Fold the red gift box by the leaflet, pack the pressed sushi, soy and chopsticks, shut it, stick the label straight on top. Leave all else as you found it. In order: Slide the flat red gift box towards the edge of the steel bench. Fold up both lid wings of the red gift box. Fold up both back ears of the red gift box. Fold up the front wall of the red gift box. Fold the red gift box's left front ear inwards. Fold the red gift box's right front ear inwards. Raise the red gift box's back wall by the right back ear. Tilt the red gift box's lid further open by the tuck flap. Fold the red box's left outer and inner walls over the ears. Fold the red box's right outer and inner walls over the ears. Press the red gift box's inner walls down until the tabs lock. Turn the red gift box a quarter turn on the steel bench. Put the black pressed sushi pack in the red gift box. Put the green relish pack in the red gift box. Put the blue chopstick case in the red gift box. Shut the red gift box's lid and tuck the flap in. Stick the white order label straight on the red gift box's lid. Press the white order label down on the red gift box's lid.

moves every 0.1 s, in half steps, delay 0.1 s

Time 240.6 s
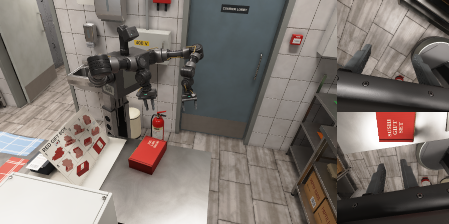C534 R475687533519598491403520516030e416604501 L544727596515598484402514489080e553636660

hold
hold
hold
hold
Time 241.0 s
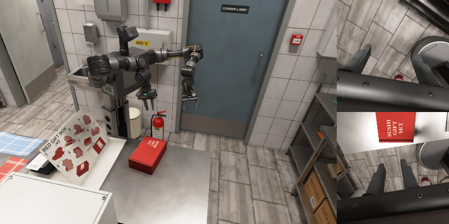C534 R475687533519598491403520516030e416604501 L545727597515598485402513488080e554636660

B495500506
B486500516
L497498502 B475499529
L494496509 B466499540
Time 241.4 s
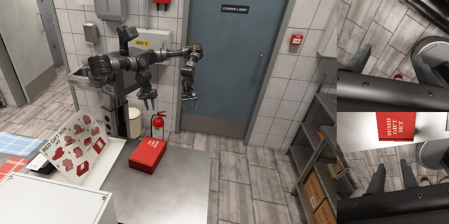C534 R476688534519598492403520515030e417604502 L544728600515598486402513486080e551636664

B457498550
R496496509 L498496508 B449497559
L499498503 B442496568
B437496572
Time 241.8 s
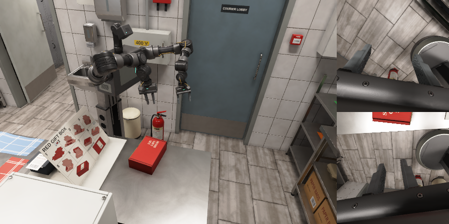C534 R475687551520598494402520503030e421604513 L535728624516598487404513475080e532636692

R498498501 L496498502 B432495577
B429495580
B429495581
B429495581
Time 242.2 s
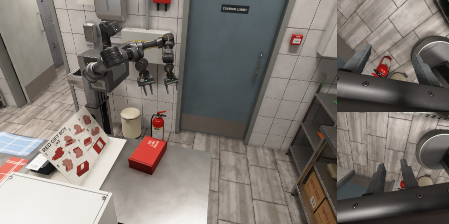C534 R469687580521598498404520482030e425604532 L512728664519598491412513455080e493636731

B431495580
B434495576
B440496568
L502500496 B445496562
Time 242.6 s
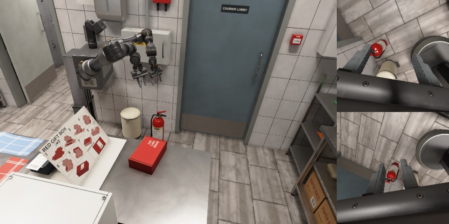C534 R455687609521598503410520460030e423604552 L477727701520598495424513436080e444636761

R502502496 B453497553
B462498543
B472499530
R507502495 L507502497 B482499520
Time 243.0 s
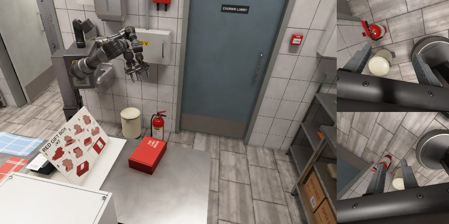C534 R438687630520598507420520444030e420604565 L443727724521598499438513423080e406636775

R507504495 B492499510
L507502495 B498499504
R504502499 B499499502
B498499504
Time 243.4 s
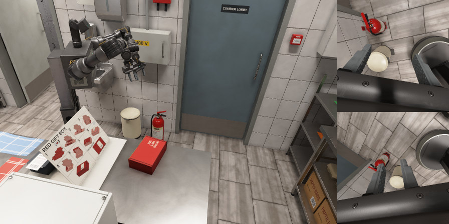C534 R435687632520598507421520442030e418604568 L437727727521598500440513421080e398636777

B497499506
B496499506
B495499507
B494499506
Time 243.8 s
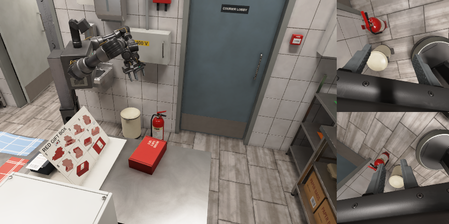C534 R434687634519598508422520441030e418604569 L435727728521598501442513420080e395636778

B493499507
L500500500 B492499508
B492499508
B491499509
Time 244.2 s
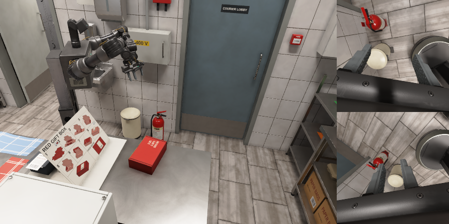C534 R433687635519598508423520439030e417604570 L432727730521598501443513419080e390636779

B491499510
B490499511
B490499510
L500500500 B489499511
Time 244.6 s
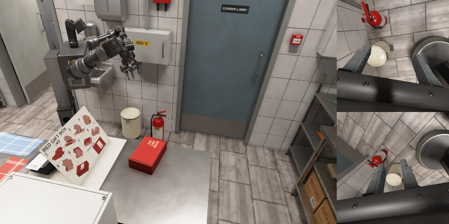C534 R429687639519598509426520436030e416604573 L425727733521598502446513417080e382636780

B489499511
B489499512
B489499512
B489499512
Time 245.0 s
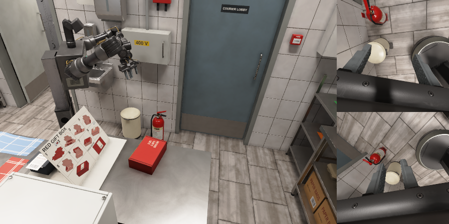C534 R425687642519598510428520434030e415604576 L417727736521598502449513415080e373636782

B489499512
B489499511
B489499511
B489499510
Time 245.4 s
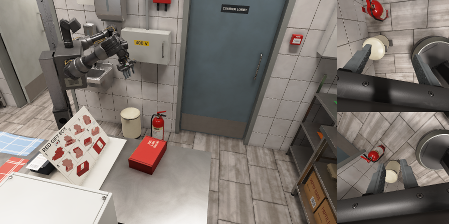C534 R422687645518598510430520431030e413604579 L411727739521598503452513413080e364636783

B490499510
B491499509
B491499509
B492499509
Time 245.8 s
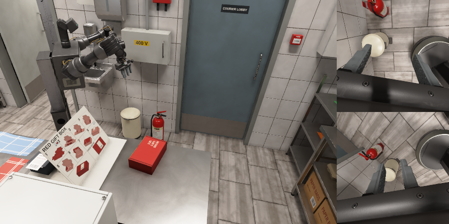C534 R417687648518598511433520429030e412604581 L403727741521598504455513412080e355636784

B493499508
B493499507
B494499507
B495499505
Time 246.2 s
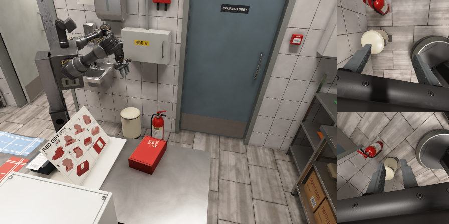C534 R415687650518598511435520427030e410604583 L397727743520598504458513410080e349636784

B496499505
B497499505
B498499504
hold
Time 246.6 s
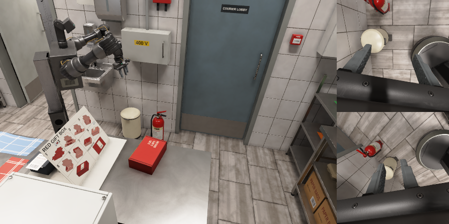C534 R413687650518598511435520426030e409604583 L395727743520598505458513410080e346636784

hold
hold
B500500500
hold
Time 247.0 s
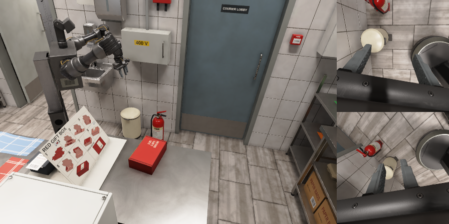C534 R413687651518598512436520426030e410604584 L394727744520598505459513410080e345636784

hold
hold
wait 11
B500500499
B500500496
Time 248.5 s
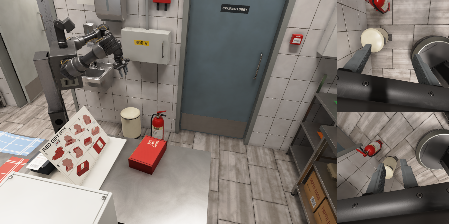C534 R413687650518598512436520426030e409604584 L394727743520598505459513410080e345636784

B500500491
B500500487
B500500488
B500500492
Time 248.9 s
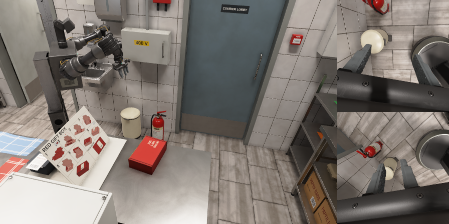C534 R413687648518598511434520428030e408604581 L396727741520598504457513411080e348636783

hold
hold
hold
hold
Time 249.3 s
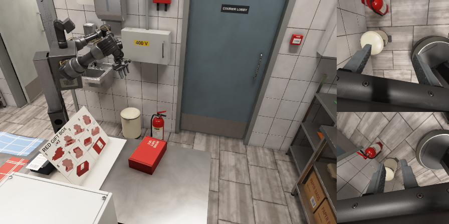C534 R413687647518598511433520428030e407604580 L398727740520598504456513411080e350636782

hold
hold
hold
hold
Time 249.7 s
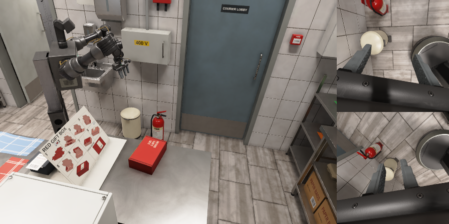C534 R413687646518598511433520428030e407604580 L398727740520598504456513411080e350636782

B500500500
hold
hold
hold
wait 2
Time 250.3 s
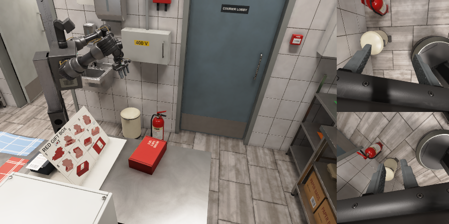C534 R413687646518598511433520428030e407604580 L398727740520598504456513411080e350636782

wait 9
B501500499
B508500492
B522500478
R505502498 L505502498 B538499464
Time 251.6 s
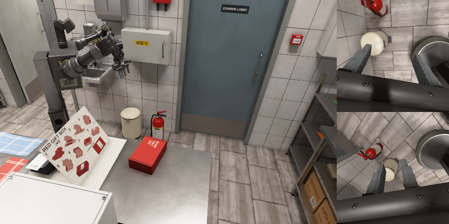C534 R413687644519598510432520430030e407604579 L400727738521598503454513412080e352636782

B550498454
L515508498 B558498447
R509504498 B560498444
B556498445
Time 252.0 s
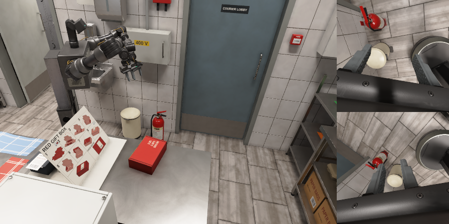C534 R433687633519598508422520440030e414605569 L433728727521598500442513420080e387636777

B547498450
L492494497 B535499463
B520500480
R492496503 L494496504 B504500492
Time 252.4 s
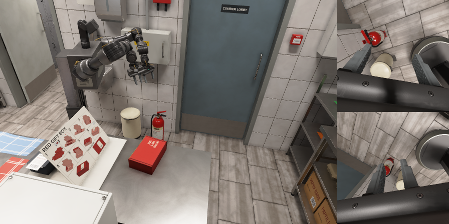C534 R447688619520598506415520451030e421605558 L460728713520598498432513428080e424636768

R489494509 L489496509 B490500493
R489494507 B479501486
B469501478
R494500492 L496496492 B459501472
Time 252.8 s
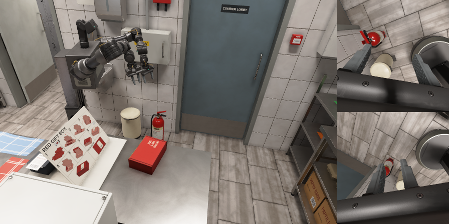C534 R441687618520598504414520453030e417604556 L455728712520598497430512429080e423636767

B450502469
B443502464
R494496502 B436503462
B432503461
